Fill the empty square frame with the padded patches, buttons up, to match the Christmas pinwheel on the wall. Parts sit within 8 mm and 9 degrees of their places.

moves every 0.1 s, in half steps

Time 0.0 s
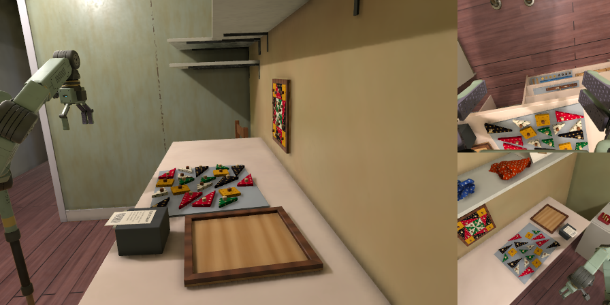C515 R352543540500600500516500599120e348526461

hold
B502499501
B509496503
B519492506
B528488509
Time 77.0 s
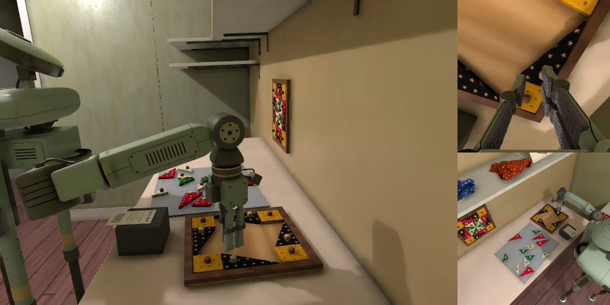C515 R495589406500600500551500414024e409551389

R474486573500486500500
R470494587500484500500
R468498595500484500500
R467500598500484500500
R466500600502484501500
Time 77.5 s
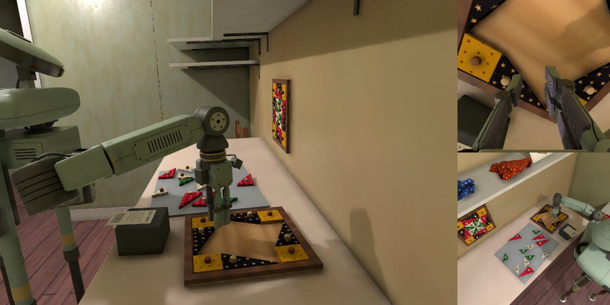C515 R486587430501600499563499423031e408549389

R464500601502484501500
R465500598501484502500
R466500600501484502500
R467500598502484501500
R466500600502484499500
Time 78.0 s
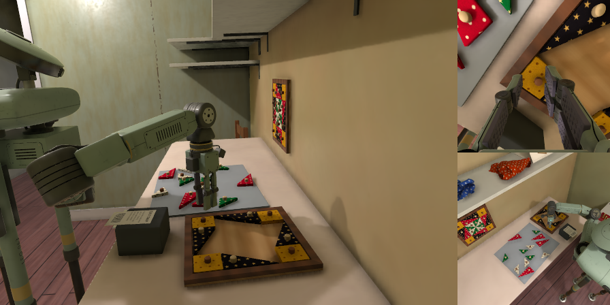C515 R477587454500600500573500432031e414546393

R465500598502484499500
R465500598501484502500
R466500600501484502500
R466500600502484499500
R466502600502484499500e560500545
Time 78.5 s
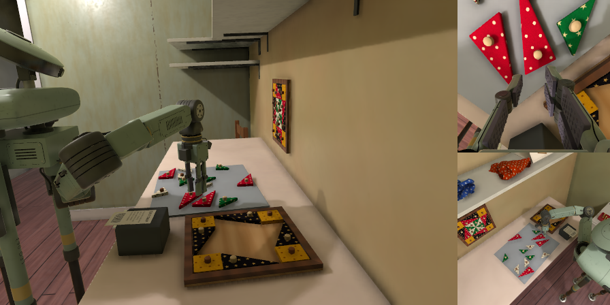C515 R467587484501600499583499444031e425540403

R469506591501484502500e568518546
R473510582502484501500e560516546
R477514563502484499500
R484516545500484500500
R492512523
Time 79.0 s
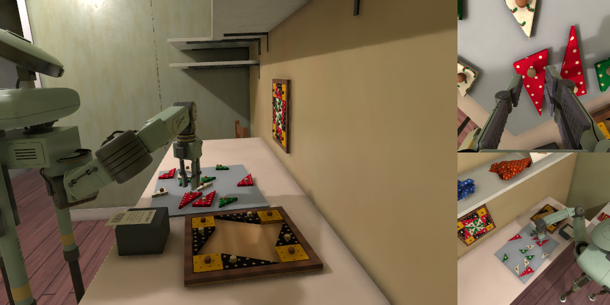C515 R461590500500600499590499456031e439542414

hold
R500500500502500499500
hold
R498500499
R485500492
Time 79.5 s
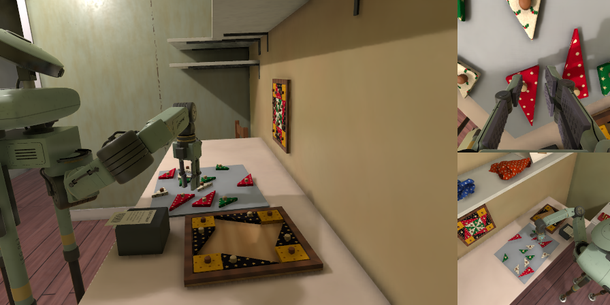C515 R460591501500600500590500457031e439542414

R473500485
R468500483
R473500485
R485500492
hold
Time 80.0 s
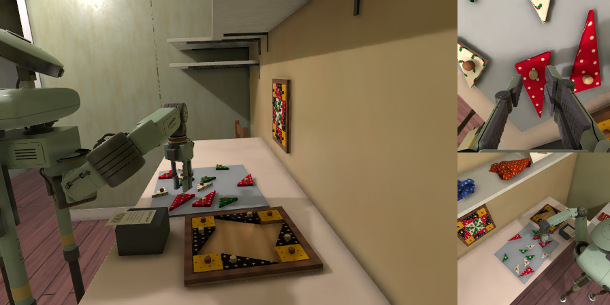C515 R454591498501600500590499457031e435543410

hold
R500516500
R498530501500500500486
R500530500
R500522500
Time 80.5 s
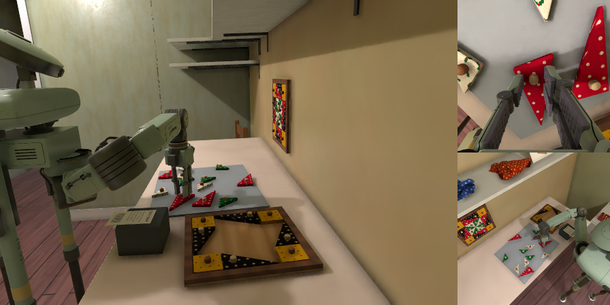C515 R454596498500600500590500457025e436544410

hold
hold
hold
R500500500500500500491
hold
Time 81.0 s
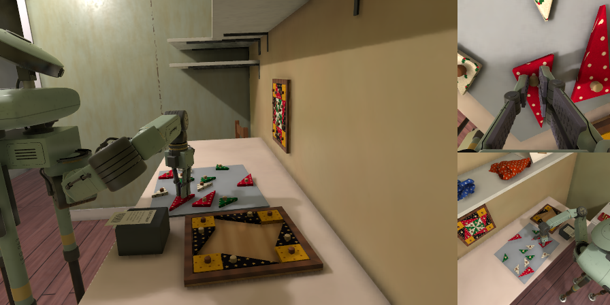C515 R454597498500600500590500457012e436545410

hold
hold
hold
R500500500500500500496
hold
hold
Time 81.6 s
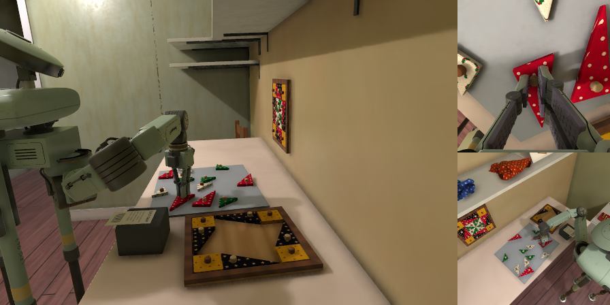C515 R454597498500600500590500457011e436545410

R500474500
R502450499
R514446490500498500500
R528456477501496502500
R548470460501496502500
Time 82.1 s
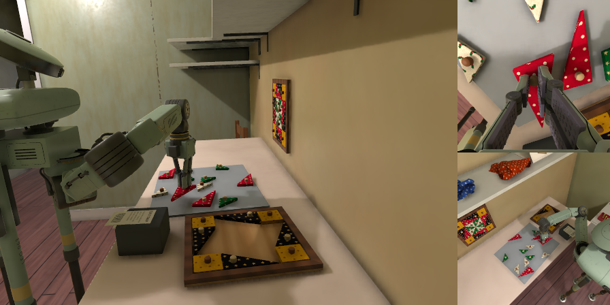C515 R457587496500600500591500458011e435543409

R563482447498494501500
R576492435498494499500
R583498429499494498500
R588500425
R587502428499496498500
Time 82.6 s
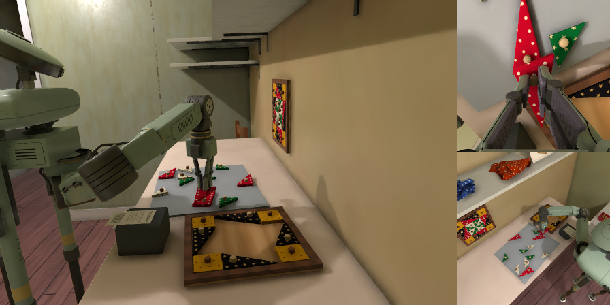C515 R477584479499600501593501463011e433549404

R587502428498494499500e491490497
R588502425498494499500e492482500
R589498427499494498500
R590500426499494498500
R589502427499494498500
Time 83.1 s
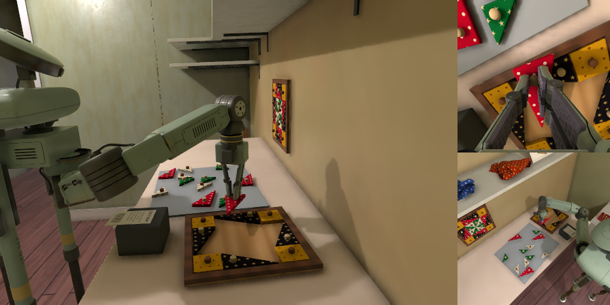C515 R500584459499600501595501468011e433549405

R587504428499494496500
R580506434497494497500
R576510439498494499500
R559516453498494499500
R543518468499496496500
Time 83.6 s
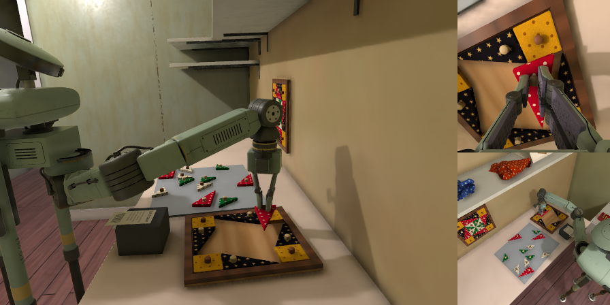C515 R520587442499600501596502473011e441552411

R523512485499498496500
R509504495499498498500
hold
hold
R500516500
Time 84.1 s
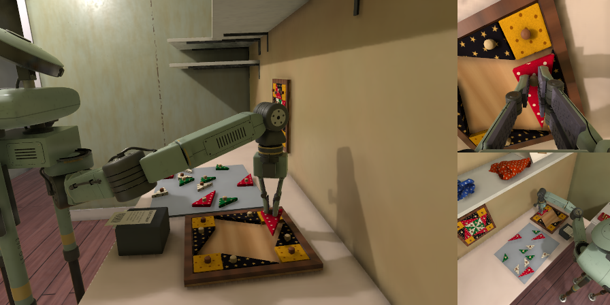C515 R523588440500600500597500474011e441552411

R500530500500502500500
R500534500
R500526500
R500520500
R501516502
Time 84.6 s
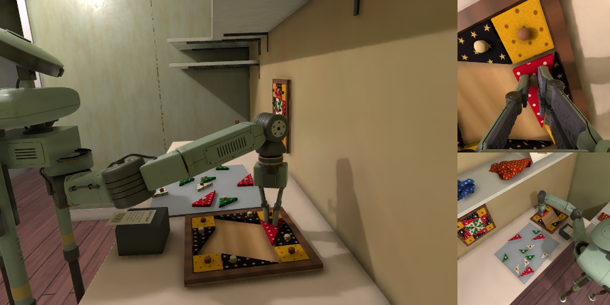C515 R523595440500600500596500473011e441556409

R504510505500498500500
R508506506
R506502505500498500500
hold
hold
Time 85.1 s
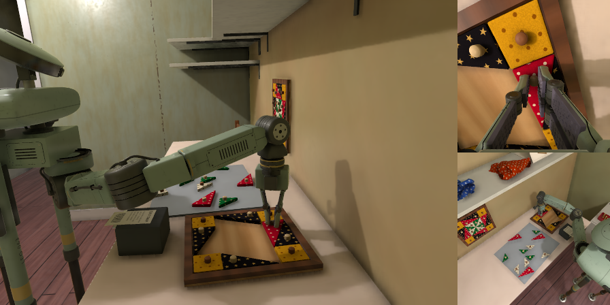C515 R524597441500600500597500475011e442557410

hold
R500500500500500500511
hold
hold
hold
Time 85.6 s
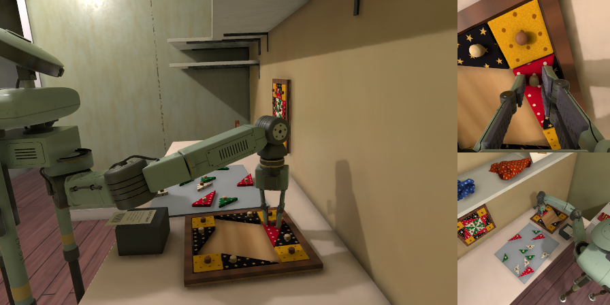C515 R524597441500600500597500475022e442557410

hold
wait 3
R500480500
R501462504
R499458517500502500500
R494468535500506500509
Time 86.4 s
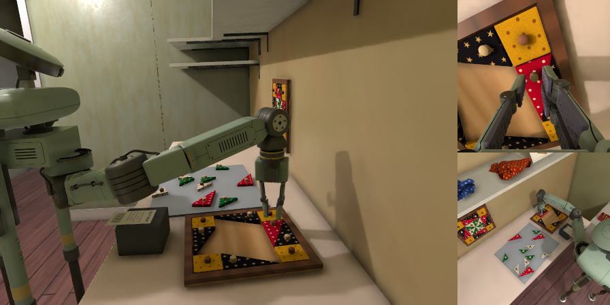C515 R524591443500600500597500474022e443554412

R491478561500508500500
R490486583500510500500
R487494600500510500500
R485498607500510500500
R484498612500510500500
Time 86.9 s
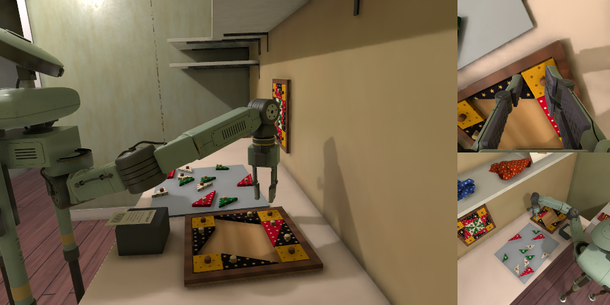C515 R521587462500600500594500467031e447551419

R486500611500510500500
R484500613501510502500
R484500613501510502500
R484500612502510499500
R485500609502510499500
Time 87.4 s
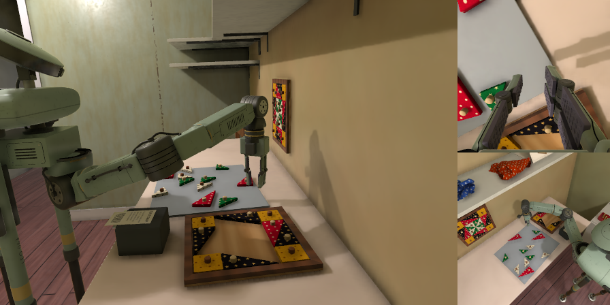C515 R517587495500600500590500457031e454548433

R484500612502510499500
R485504609500510500500
R486506605500510500500
R488510591500510500500
R490514570502508499500
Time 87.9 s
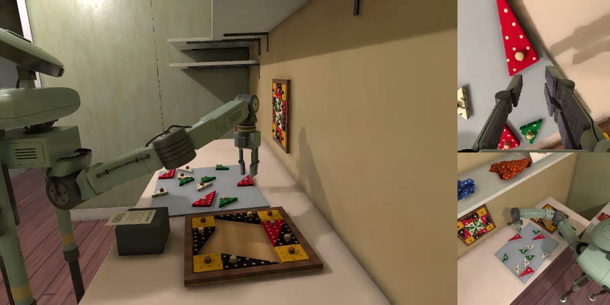C515 R513588523500600499586500449031e460547453

R492518550502508499500
R497512526
R499504509
R500500500500502500500
hold
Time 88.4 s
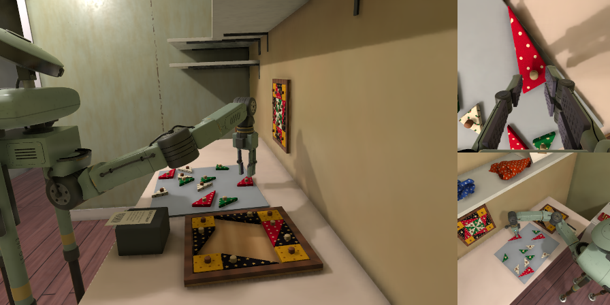C515 R512591530500600500584500445031e461549457

hold
R500514500
R500528500500500500486
R500532500
R500522500
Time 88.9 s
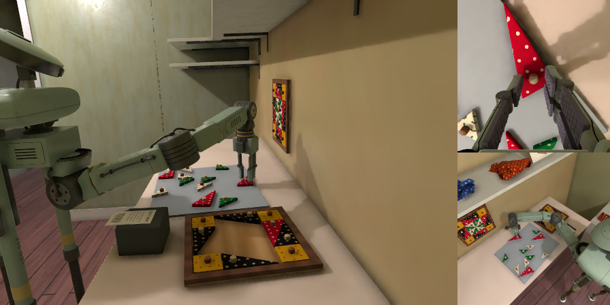C515 R512595530500600500583500445028e462550456

R500510500
hold
hold
R500500500500500500491
hold
hold
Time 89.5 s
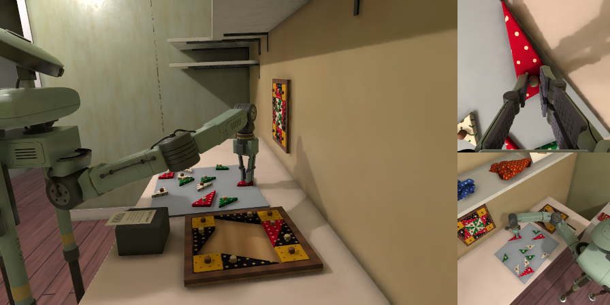C515 R512597530500600500583500445016e462551456

hold
hold
hold
R500500500500500500496
hold
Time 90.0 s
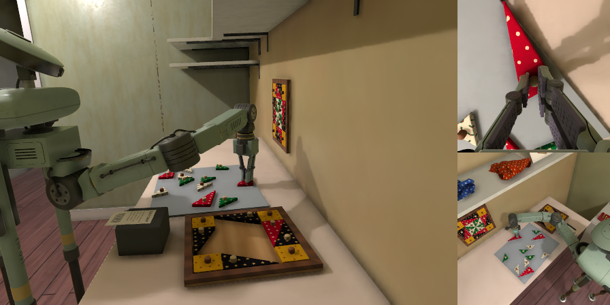C515 R512597530500600500583500445011e462551456

hold
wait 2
R500474500
R499450496500498500500
R499446484501488498500
R502456464499476498500
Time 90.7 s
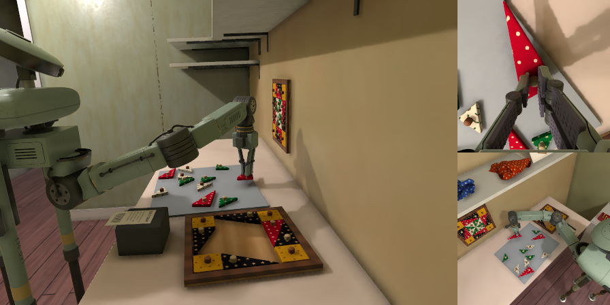C515 R512590529500600500584500446011e461548456

R503470441500468500500
R501480422501464502500
R502492403501462502500
R503498393498460501500
R502500391498460501500
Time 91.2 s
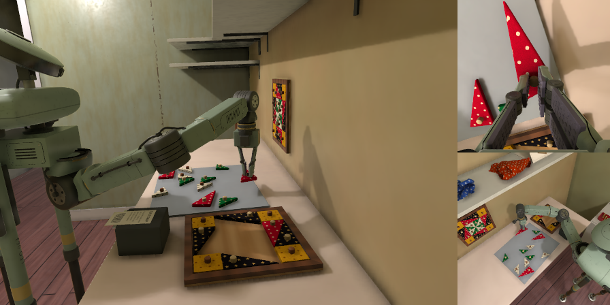C515 R512584506500600500598500479011e456547439

R503500393498462501500
R504500390500460500500
R503500393501460502500
R503500393499462502500e463506440
R503502393498462501500e458492446
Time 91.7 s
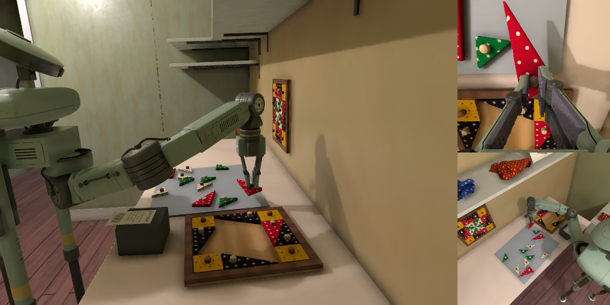C515 R513584477500600500599500515011e448550421

R503500393500462500500
R502500391500460500500
R502500391500460500500
R502500391498460501500e461496462
R503500393498460499500e461484468
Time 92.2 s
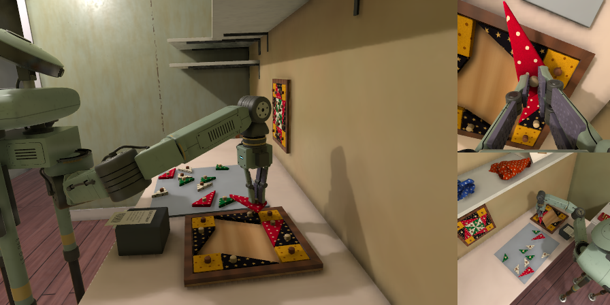C515 R514584449500600501587500549011e438550408

R502500391498460499500e466492471
R502500391500460500500
R503504394500460500500
R503506401500460500500
R502510410498462501500
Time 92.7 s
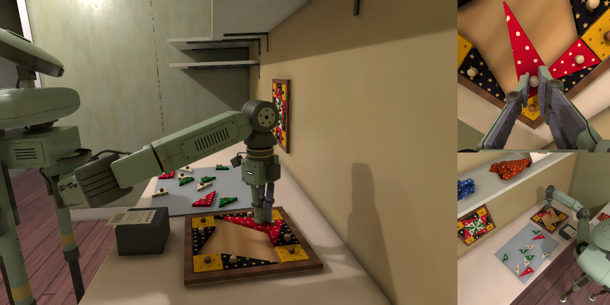C515 R515585420500600501564499577011e431552401

R502516430498460501500
R501518449498462499500
R500512473499476498500
hold
hold
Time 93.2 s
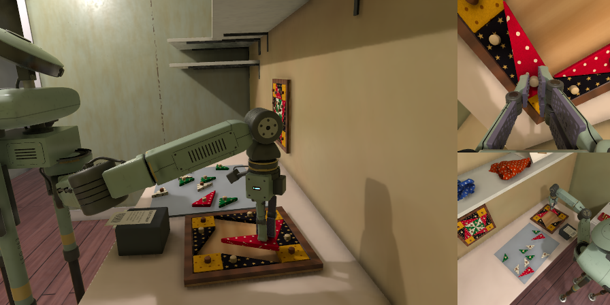C515 R515588408500600500543499590011e429554399

hold
hold
hold
R502516501
R502530499
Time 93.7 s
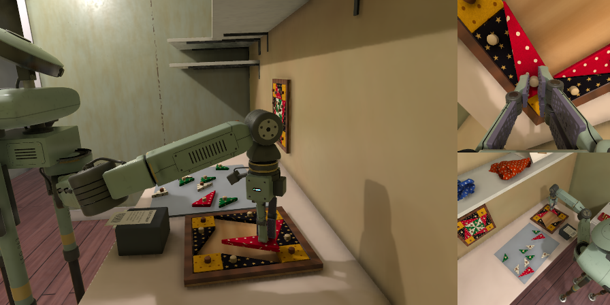C515 R515590409500600500543500590011e429554399

R502534499
R500526500
R500520500
R499516498
R503510495
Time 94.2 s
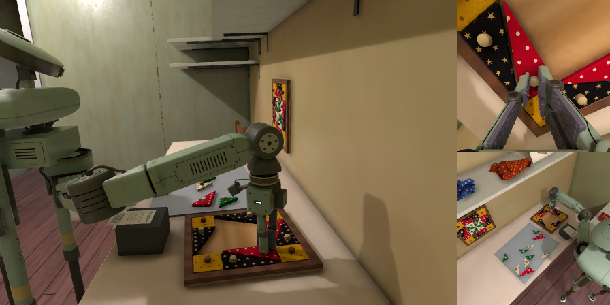C515 R515596408500600500543500590011e428558397

R508506491
hold
hold
hold
R500500500500500500511
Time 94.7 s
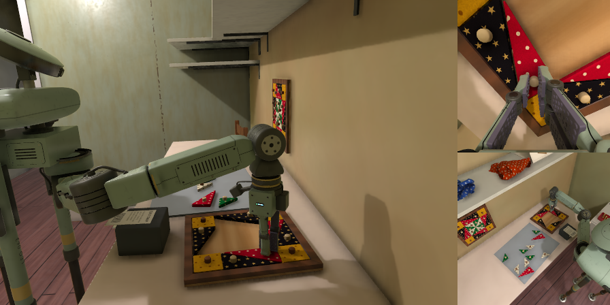C515 R516597407500600500543500590011e429558398

hold
hold
hold
hold
hold
R500480500
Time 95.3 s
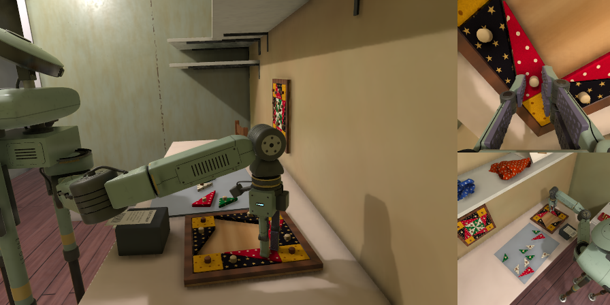C515 R516597407500600500543500590022e429558398

R499462502
R492458515
R485468532500502500509
R473476554500504500500e478466496
R461486572498506501500e471464494
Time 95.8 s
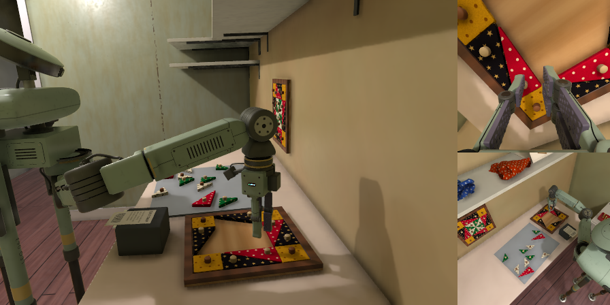C515 R512588416500600500545500589029e427552399

R452494588500506500500e474476491
R446498598502506501500
R446500598502506501500
R447500600501504502500
R449500599501504502500
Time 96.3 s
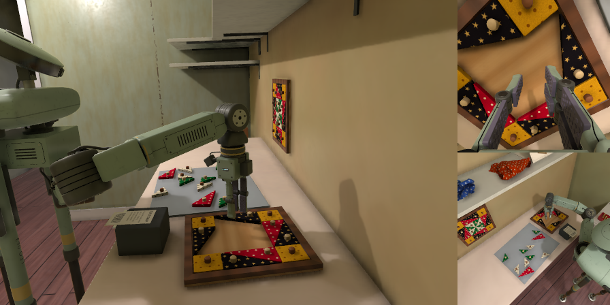C515 R498587442500600499549501587031e422547397

R447500602502506501500
R447500602502506499500e511496509
R447500600502506499500e517496514
R445500602
R449502599501504502500
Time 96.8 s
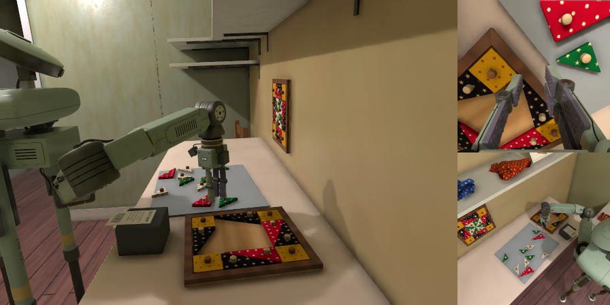C515 R483587468501600499553500585031e425545400

R453506592501506502500
R455510585502506501500
R465512565502506501500
R476514545e523508514
R489512524e519514509
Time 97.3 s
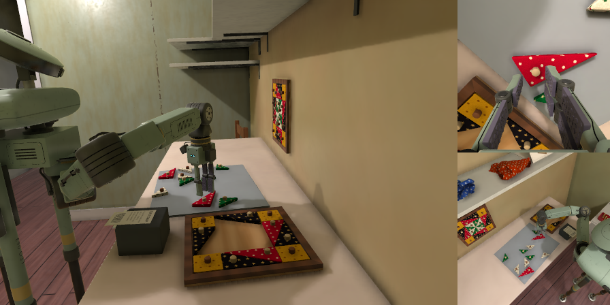C515 R474591486500600499557501582031e431542407

R497506509
R500500500502502499500
hold
R500500500500500500500
R500502500
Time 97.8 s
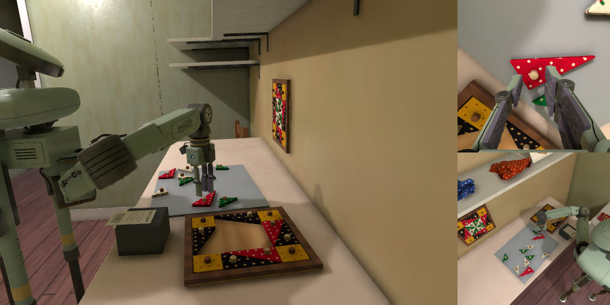C515 R474591486500600500558500582031e432543407

R500516500
R500528500500500500486
R500530500
R500522500
hold
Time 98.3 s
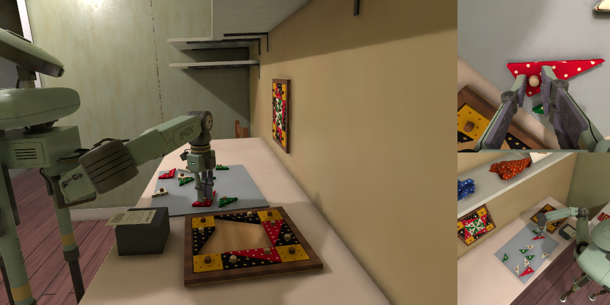C515 R474597486500600500558500582018e433545406

R500502500
R500500500500500500491
hold
hold
hold
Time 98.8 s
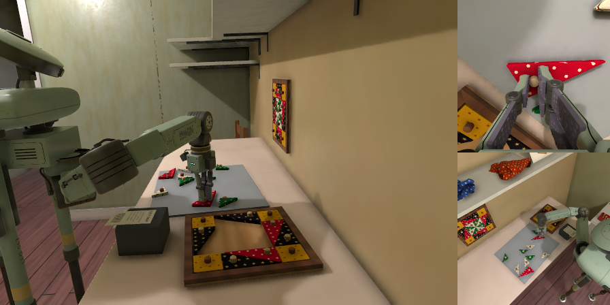C515 R474597486500600500558500582011e433545406

hold
R500500500500500500496
hold
hold
R500474500
R501450498
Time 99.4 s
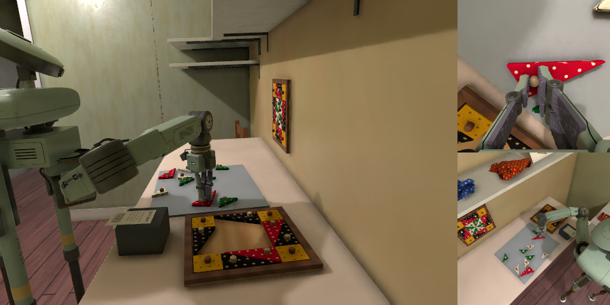C515 R474595486500600500558500582011e433545406

R502446485500498500500
R503458468500496500500
R508472443500494500500
R511480426500492500500
R512492410500492500500
